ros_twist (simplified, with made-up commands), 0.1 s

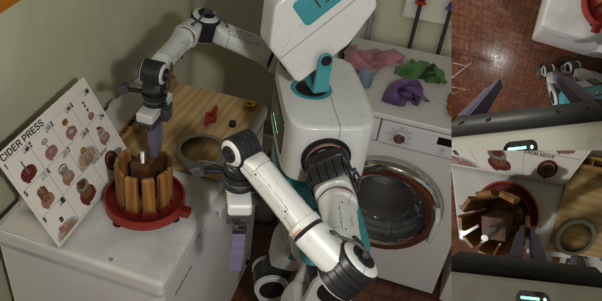R 461 -92 166, 0 -1 -100, -39 -92 0, 11. L 270 340 259, 0 0 -100, 0 -100 0, 128. Base. Camera 377 1271 1243, -6 -78 -62, -100 5 5

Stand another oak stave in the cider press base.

right_twist: {linear: {x: 0.000, y: 0.000, z: 0.000}, angular: {x: 0.00, y: 0.00, z: 0.00}}
right_gripper: {position: 0.032}
left_twist: {linear: {x: 0.000, y: 0.000, z: 0.000}, angular: {x: 0.00, y: 0.00, z: 0.00}}
left_gripper: {position: 0.128}
cmd_vel: {linear: {x: 0.000, y: 0.000}, angular: {z: 0.00}}
